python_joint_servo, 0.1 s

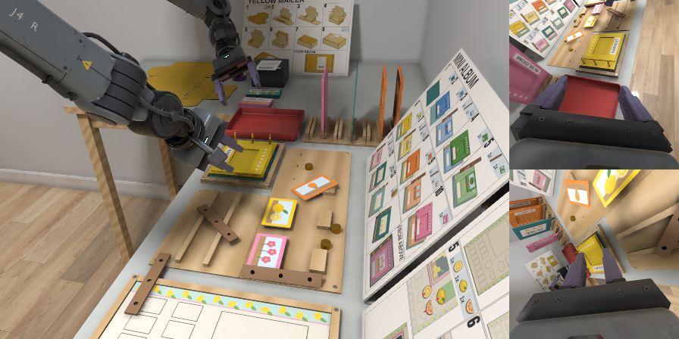R joints -55 28 -9 105 -3 0 -80, 170 -252 99, 66 30 -69, -65 -25 -72, 32. L joints 16 29 -48 70 -59 9 143, 324 57 107, -14 -82 -55, -82 41 -40, 94. Torso joints 774. Base. Camera -50 -876 463, 34 79 -52, 90 -43 -5
right.servo_j([-0.967, 0.484, -0.159, 1.841, -0.049, 0.005, -1.388])
right.gripper.move(0.032)
left.servo_j([0.279, 0.509, -0.844, 1.225, -1.031, 0.150, 2.499])
left.gripper.move(0.094)
torso.move(0.774)
base.move(0.000, 0.000, 0.000)

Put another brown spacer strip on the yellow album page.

right.servo_j([-0.994, 0.553, -0.118, 1.955, -0.130, -0.331, -1.260])
left.servo_j([0.279, 0.509, -0.844, 1.226, -1.031, 0.149, 2.500])
